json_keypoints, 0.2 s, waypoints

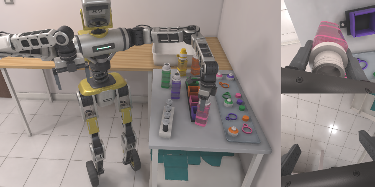R 348 -204 364, 0 0 -100, 0 100 0, 110. L 517 365 172, 0 0 -100, -61 79 0, 56. Base. Camera 1232 -284 903, -75 32 -58, 41 91 -2
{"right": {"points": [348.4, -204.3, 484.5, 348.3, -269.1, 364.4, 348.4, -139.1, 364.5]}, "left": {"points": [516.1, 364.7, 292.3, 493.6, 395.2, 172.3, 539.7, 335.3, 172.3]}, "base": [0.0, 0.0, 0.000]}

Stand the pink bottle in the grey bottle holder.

{"right": {"points": [348.1, -204.2, 484.6, 348.1, -269.1, 364.5, 348.2, -139.1, 364.6]}, "left": {"points": [468.8, 392.2, 304.4, 445.4, 416.9, 184.5, 492.0, 368.1, 184.3]}}
